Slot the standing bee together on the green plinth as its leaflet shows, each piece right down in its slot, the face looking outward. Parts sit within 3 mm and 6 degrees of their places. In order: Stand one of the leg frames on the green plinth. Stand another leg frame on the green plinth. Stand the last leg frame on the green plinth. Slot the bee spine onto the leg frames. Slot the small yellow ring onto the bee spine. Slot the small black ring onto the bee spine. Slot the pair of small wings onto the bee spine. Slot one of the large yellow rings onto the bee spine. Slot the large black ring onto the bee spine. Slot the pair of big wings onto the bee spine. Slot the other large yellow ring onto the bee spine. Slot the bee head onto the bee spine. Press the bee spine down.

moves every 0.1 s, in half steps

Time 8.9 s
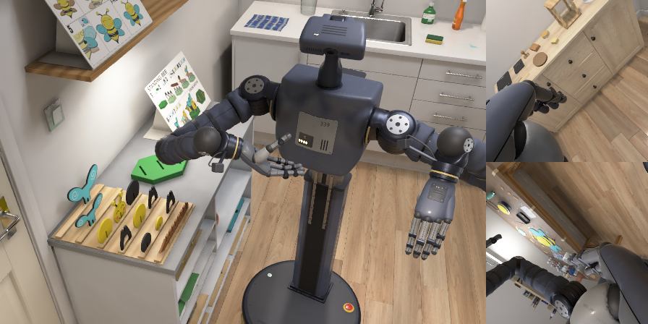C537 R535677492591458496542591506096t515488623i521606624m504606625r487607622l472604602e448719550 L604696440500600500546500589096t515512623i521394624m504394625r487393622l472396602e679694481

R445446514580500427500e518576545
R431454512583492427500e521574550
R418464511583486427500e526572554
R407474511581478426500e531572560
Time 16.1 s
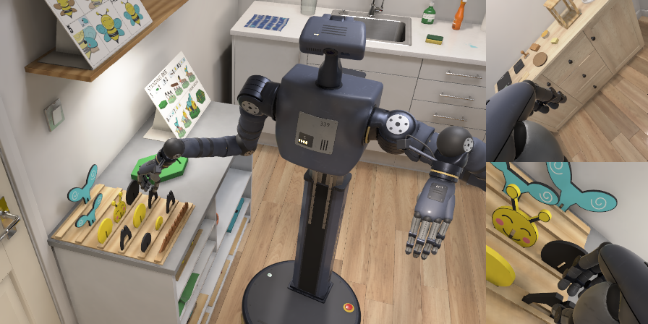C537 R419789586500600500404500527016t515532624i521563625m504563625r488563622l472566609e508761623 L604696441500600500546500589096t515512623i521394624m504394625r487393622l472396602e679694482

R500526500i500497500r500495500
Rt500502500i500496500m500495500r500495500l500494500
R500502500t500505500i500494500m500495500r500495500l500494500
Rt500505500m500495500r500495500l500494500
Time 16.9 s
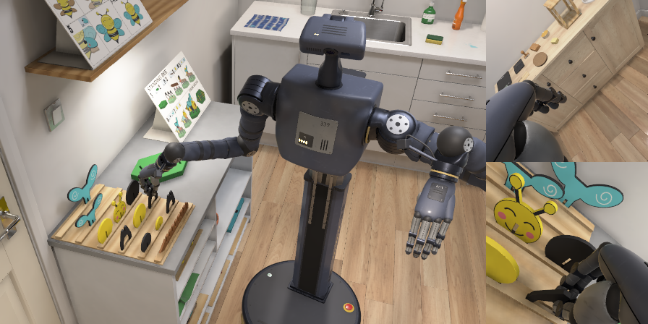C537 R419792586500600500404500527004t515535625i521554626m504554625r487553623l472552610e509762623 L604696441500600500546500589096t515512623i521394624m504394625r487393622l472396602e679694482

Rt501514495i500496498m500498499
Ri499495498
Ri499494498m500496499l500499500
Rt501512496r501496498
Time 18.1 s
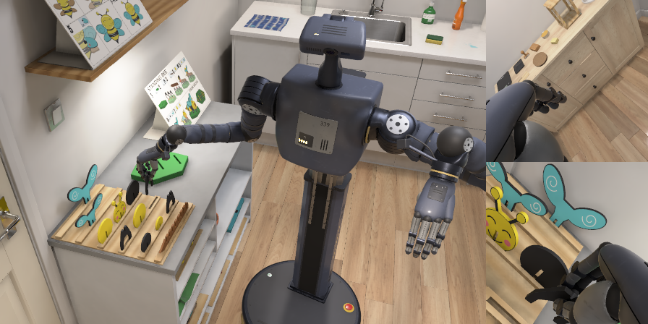C537 R415783599491600498400491502002t516538624i521555626m504554625r487552622l473550610e513752638 L604696441500600500546500589096t515512623i521394624m504394625r487393622l472396602e679694482

R481496564498466514500
R482496563499466516500
R483498564499466516500e510432559
R482498566498466514500e504442545
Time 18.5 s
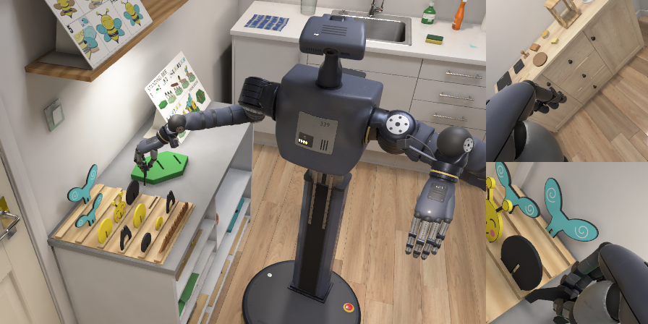C537 R410782612481598493405480477002t516538624i521555626m504554625r487552622l473550610e516738651 L604696441500600500546500589096t515512623i521394624m504394625r487393622l472396602e679694481

R481496567498466514500e499458530
R479496566498464514500e495478514
R481496564500466514500e489510495
R483502558499468513500t499512496i500493497e482532478
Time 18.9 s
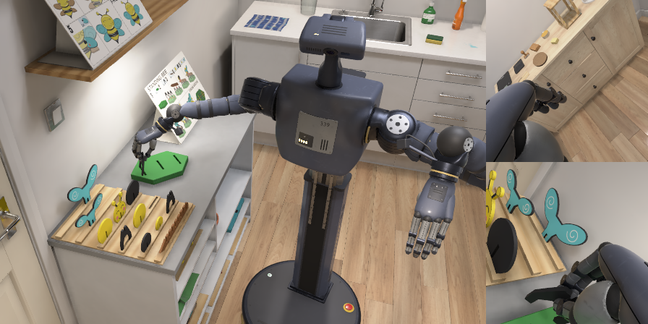C537 R405781627474596487416471454002t516538624i521555626m504554625r487552622l473550610e515734655 L604696441500600500546500589096t515512623i521394624m504394625r487393622l472396602e679694481

R487512548497470511500
R497524533499482510500
R507532515
R510524504
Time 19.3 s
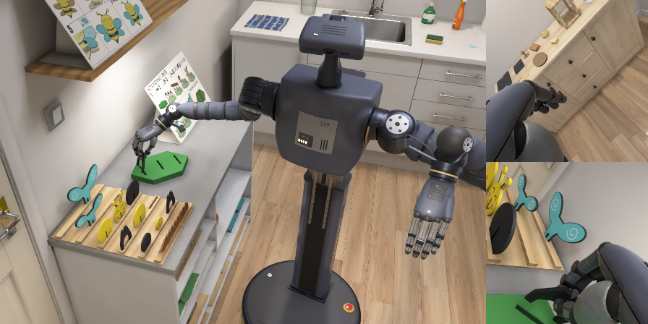C537 R404786634470594481425465443002t515538624i521555625m504554625r487552622l473550610e512740650 L604696441500600500546500589096t515512623i521394624m504394625r487393622l472396602e679694482

hold
hold
hold
R502504504501498501500
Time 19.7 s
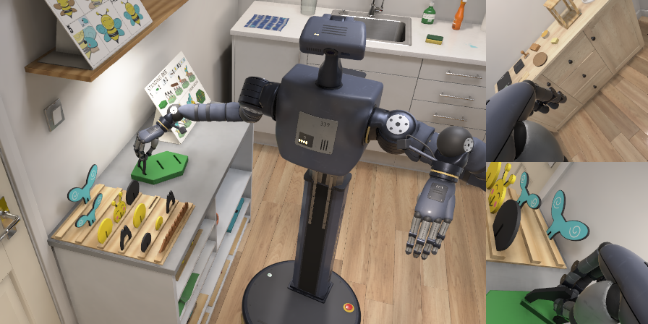C537 R405787634470594482425465443002t515538624i521555625m504554625r487552622l473550610e513740650 L604696441500600500546500589096t515512623i521394624m504394625r487393622l472396602e679694482

R506506506502498504500
R510506507
R511504505
R509502505501500499500
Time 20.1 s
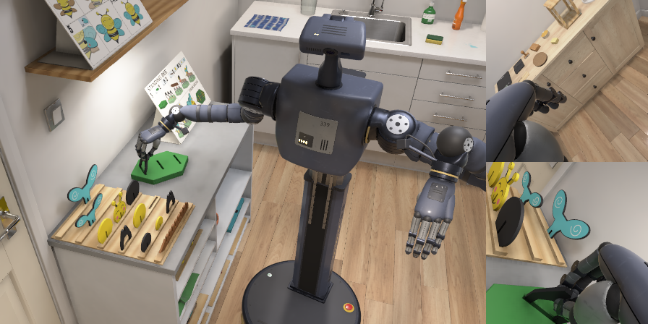C537 R407788635469593482426464442002t515538624i521555625m504554625r487552622l473550610e515741649 L604696441500600500546500589096t515512623i521394624m504394625r487393622l472396602e679694481

R506502503504500496500
R498502496507500493500
R493500493512500490500
R491498492514502488500e483482515
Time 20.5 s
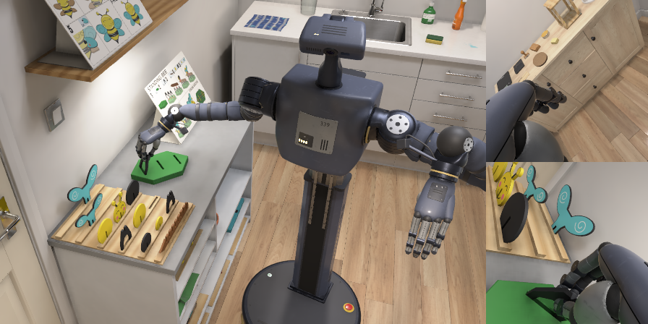C537 R407788635473596487425471441002t515538624i521555625m504554625r487552622l473550610e513738651 L604696441500600500546500589096t515512623i521394624m504394625r487393622l472396602e679694482

R491498489514502488500e482492505
R493498490511500488500e482492505
R494500492508500488500e479488508
R493500493507500490500e482492505
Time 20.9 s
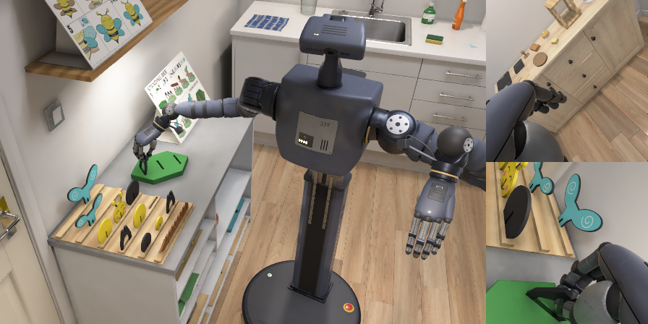C537 R405788634482598496422483439002t515538624i521555625m504554625r487552622l473550610e509736653 L604696441500600500546500589096t515512623i521394624m504394625r487393622l472396602e679694482

R493500493507500490500e479498499
R490504496504500487500e474502495
R489506497500500486500e467502494
R487512499498500487500e467502494
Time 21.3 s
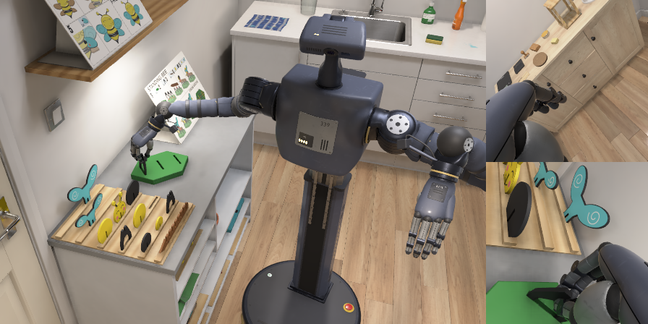C537 R404789633491600498421492439002t515538624i521555625m504554625r487552622l473550610e504736652 L604696441500600500546500589096t515512623i521394624m504394625r487393622l472396602e679694481

R487514499498500490500
R493510502
hold
Rt499511496m501497498r500498499
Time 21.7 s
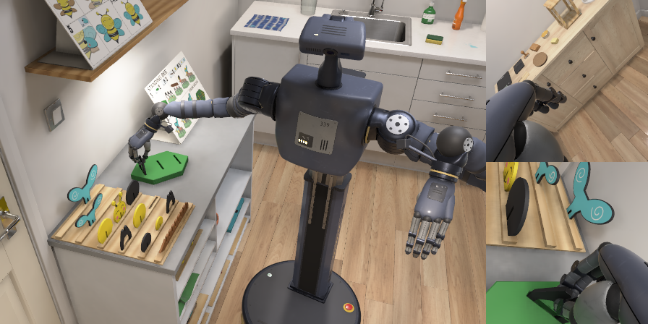C537 R402790633495600497421495439002t515538624i521555625m504554625r487552622l473550610e500736651 L604696441500600500546500589096t515512623i521394624m504394625r487393622l472396602e679694481

hold
hold
hold
R499502499
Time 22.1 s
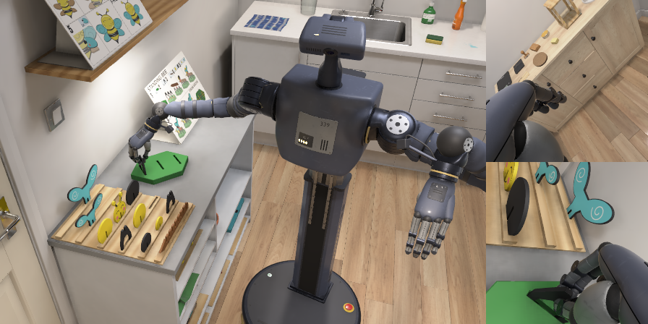C537 R402791633495600498421495439002t515538624i521555625m504554625r487552622l473550610e500736651 L604696441500600500546500589096t515512623i521394624m504394625r487393622l472396602e679694481

hold
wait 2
Rt499506499i500496499m500499500r500499500
R500500500t500499500i500499500m500499500r500499500
Rt500499500i500502500m500502500r500502500l500502500
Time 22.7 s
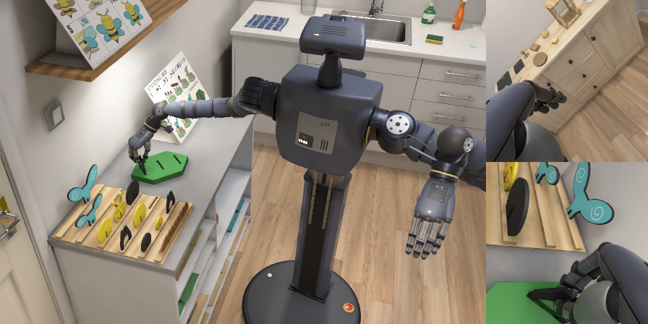C537 R402790633495600498421495439004t515536625i521555626m504554625r487552622l473550610e500736651 L604696441500600500546500589096t515512623i521394624m504394625r487393622l472396602e679694481

Rt500498500i500503500m500503500r500503500l500503500
Rt500497500i500504500m500505500r500505500l500505500
Rt500493500i500507500m500508500r500511500l500510500
Rt500495500m500507500r500509500l500513500
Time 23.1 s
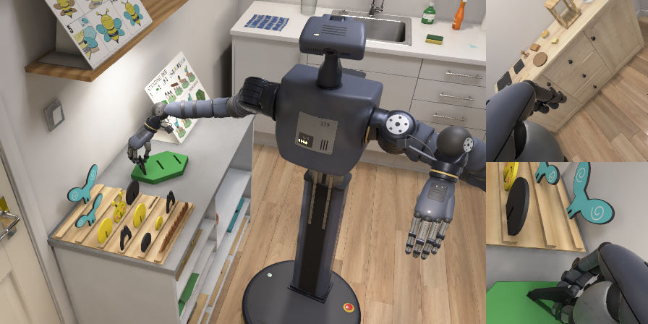C537 R402791633495600498421495439015t515531625i521561625m504561625r487561622l473559609e500736651 L604696441500600500546500589096t515512623i521394624m504394625r487393622l472396602e679694481

Rr500507500l499510500
Rl500506500
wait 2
R500498500
hold
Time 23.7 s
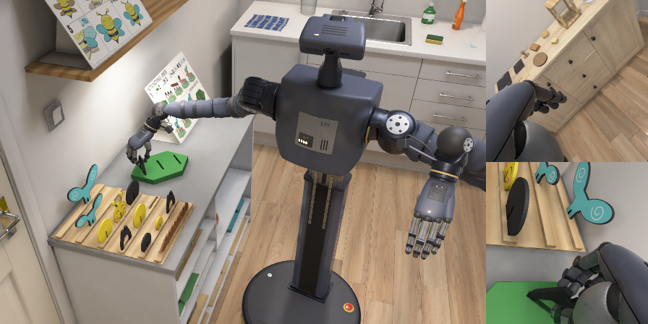C537 R402791633495600498421495439020t515529625i521564626m504564625r487565622l473567609e500736651 L604696441500600500546500589096t515512623i521394624m504394625r487393622l472396602e679694481

hold
hold
R500476500
R503450494500502500500
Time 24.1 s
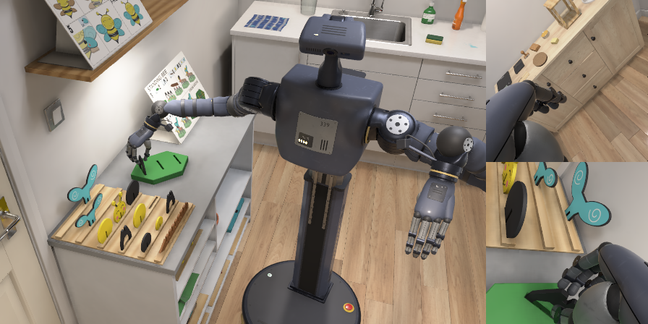C537 R402789633495600498421495439020t515529625i521564626m504564625r487565622l473567609e500735652 L604696441500600500546500589096t515512623i521394624m504394625r487393622l472396602e679694481

R515438476500510500500e523502502
R529440458500520497500t500499500i500501500m500501500r501501500l500501500e535514495
R538462442500530497500
R542488432500534497500
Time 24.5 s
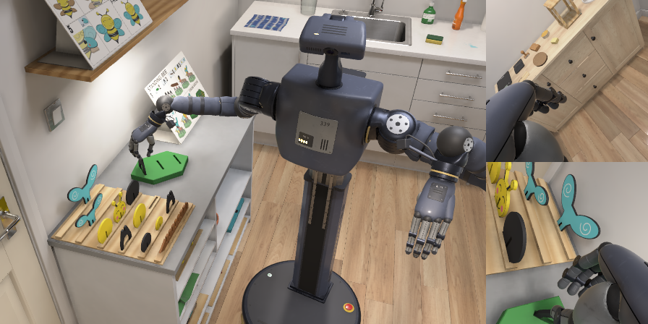C537 R409777623496600499411496454021t515529625i521565626m504565625r488566622l473568609e507737652 L604696441500600500546500589096t515512623i521394624m504394625r487393622l472396602e679693482

R543502428500536497500
R543502428500536497500
R545502429500536497500
R545502429500536497500
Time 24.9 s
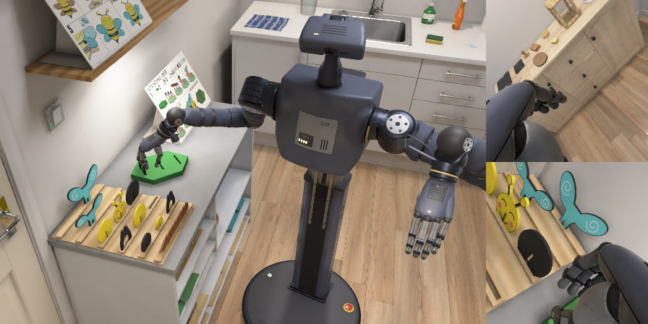C537 R419777607497600500402497479021t515529625i521565626m504565625r488566622l473568609e515745646 L604696441500600500546500589096t515512623i521394624m504394625r487393622l472396602e679693482

R545502429499536499500
R543502428500536497500
R543502428498536496500e496536458
R545502429498534496500e488526466
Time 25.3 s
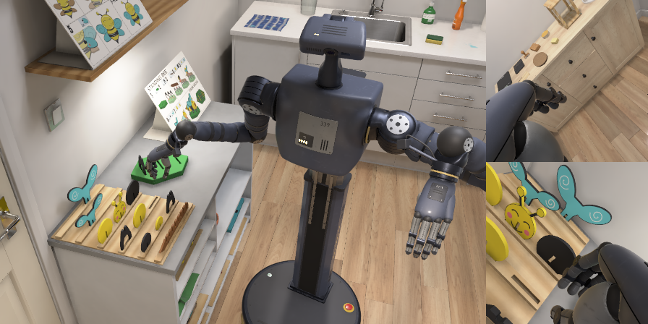C537 R429778591499600499400499506021t515529625i521565626m504565625r488566622l473568609e517754635 L604696440500600500546500589096t515512623i521394624m504394625r487393622l472396602e679694482

R545502432500534497500e478520474
R539504435500532497500e476520467
R526516455500522497500e489518468
R514526477500512497500e504512479
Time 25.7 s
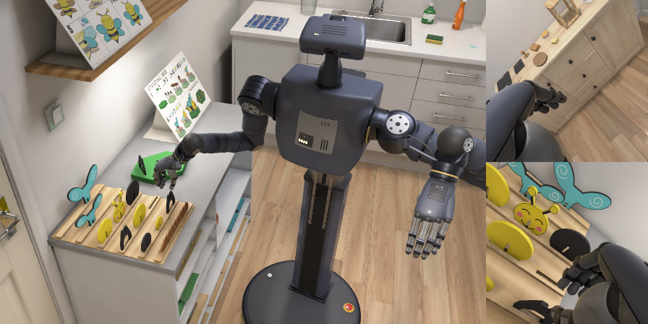C537 R436779580500600499403500525021t515529625i521565626m504565625r488566622l473568609e514759628 L604696440500600500546500589096t515512623i521394624m504394625r487393622l472396602e679693482

R507520493e505506491
hold
hold
hold
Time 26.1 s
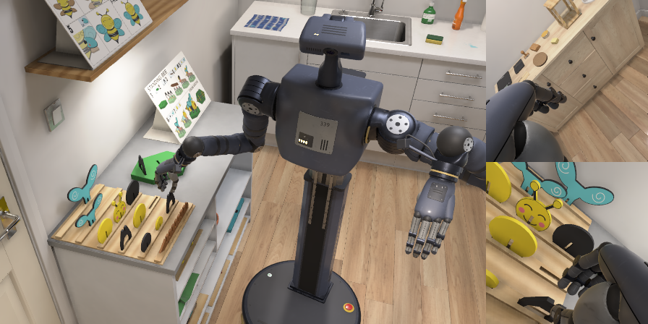C537 R437782580501600499404501527021t515529625i521565626m504565625r488566622l473568609e515760627 L604696441500600500546500589096t515512623i521394624m504394625r487393622l472396602e679694481

R499522501501500501500t500501500i500499500r500497500l500497500e500492514
R499544501t500506499i500497500m500499500e501484525
R499548501t500502500i500498500m500498500e505488518
R500540500t500504499i500498499m500499500r500495500l500495500e509496505
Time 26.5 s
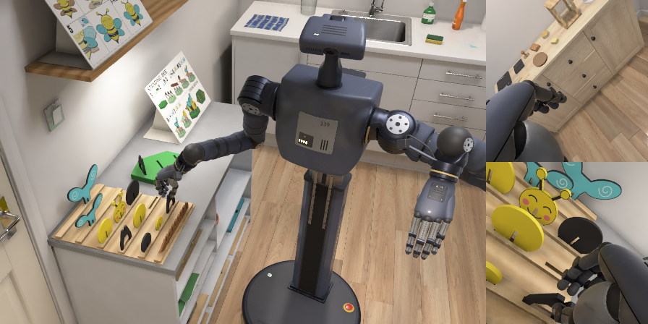C537 R436790580500600500404500527016t515532624i521563625m504564625r488563622l473565609e515758630 L604696441500600500546500589096t515512623i521394624m504394625r487393622l472396602e679694481

R501526501t500502500i500496500m500497500r500496500l500496500
R500512500t500504500i500496500m500495500r500495500l500494500
R500502500i500496500r500495500l500494500
Rt500503500i500495500m500495500r500495500l500494500
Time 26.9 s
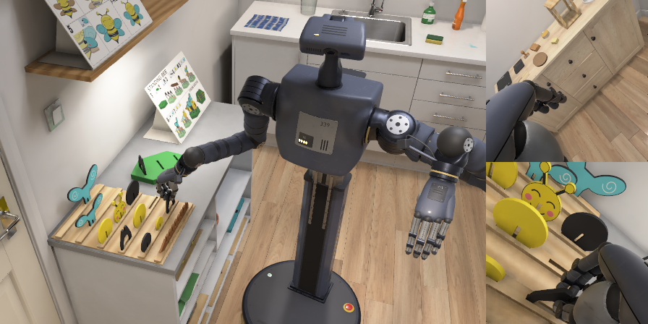C537 R436792580500600500404500527008t515536624i521558625m504559625r488556622l472557610e516758630 L604696440500600500546500589096t515512623i521394624m504394625r487393622l472396602e679694481

Rt500504500i500495500m500495500r500494500l500494500
Ri500495500m500495500
Rt499499500i500497500m500495500r500500499
Rt500503499m500500499r500498499l500498500
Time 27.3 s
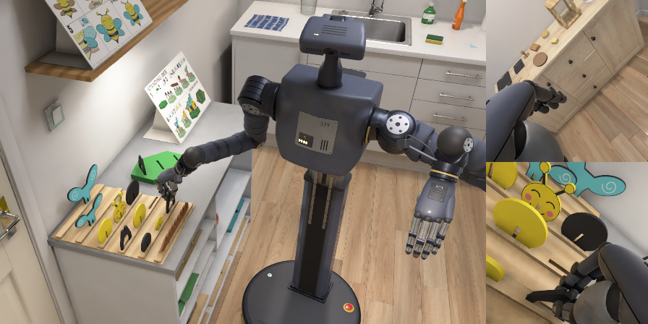C537 R436792580500600500404500527004t515535625i522554626m504554626r488553622l472552610e516758631 L604696441500600500546500589096t515512623i521394624m504394625r487393622l472396602e679694481

Rt500509497i499497498m500500499
Rt501514496i499495498m500500499r500499500
Rt501514496i499495498m500498499r500498499
Rt501512496i500494498m500497499r500497499
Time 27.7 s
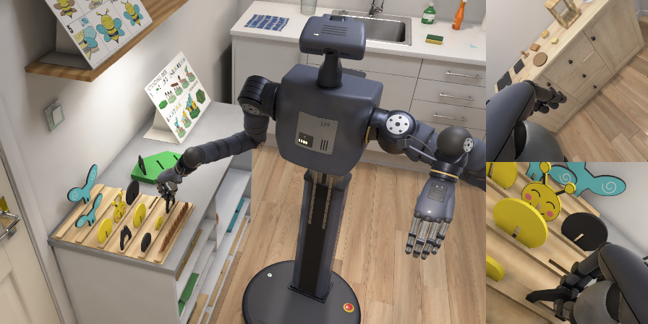C537 R436792580500600500404500527002t515537624i521554626m504555625r487554622l472551610e516758631 L604696441500600500546500589096t515512623i521394624m504394625r487393622l472396602e679694481

R500496500
R500474503
R497452511500496503500r501496498
R491456538499484507500
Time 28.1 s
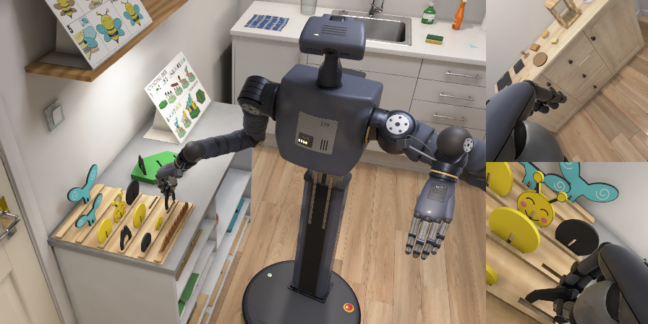C537 R436787581499600500403499526002t516537624i522555626m504554625r487552622l472551610e515757632 L604696440500600500546500589096t515512623i521394624m504394625r487393622l472396602e679694481

R483472567499474510500
R481484581499468513500i499493497r500499500
R481492587499464516500
R481494587499464516500e542400578
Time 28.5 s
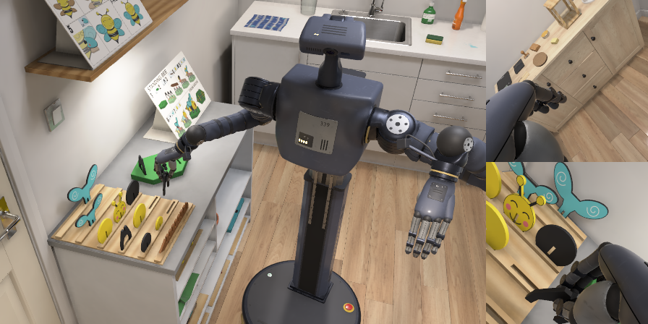C537 R432783597490600498400491503002t516537624i521555626m504554625r487552622l472551610e523742648 L604696441500600500546500589096t515512623i521394624m504394625r487393622l472396602e679694481

R481496587498466514500e534406563
R480496585498464514500e531422543
R481496584498466514500e525436529
R484496578499470513500e519462515
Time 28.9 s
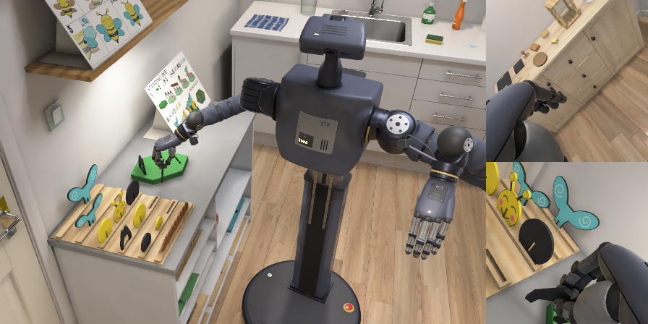C537 R427782615482598493405481477002t516538624i521555626m504554625r487552622l472551610e529724659 L604696441500600500546500589096t515512623i521394624m504394625r487393622l472396602e679694482

R484498570499474513500e516488504
R485498563499474513500e507500498
R485496563500474511500e503510494
R483496564499476510500e499538480
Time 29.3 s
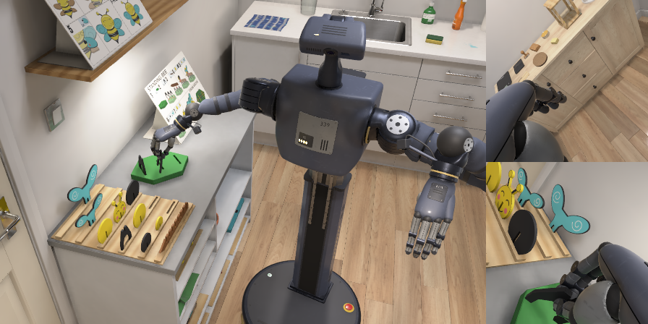C537 R423781629475596489413473459002t516538624i521555626m504554625r487552622l472551610e531723659 L604696440500600500546500589096t515512623i521394624m504394625r487393622l472396602e679694481

R483500564499474510500t500511497r500498499e492564468
R485508565499470513500e475560471
R492518553499476510500e473540480
R502530530500488506500e487524485
